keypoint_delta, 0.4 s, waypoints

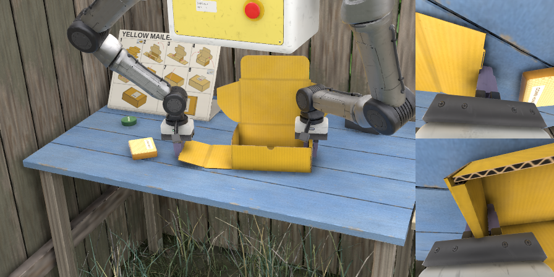R 272 839 1611, 0 100 1, -99 -1 17, 14. L -131 858 1680, 0 100 0, -99 0 17, 0. Base. Camera 871, -2 44 90, 100 5 0

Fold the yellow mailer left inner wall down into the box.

R499515498500499498500499498 L495481500532500495532495495 B500500500
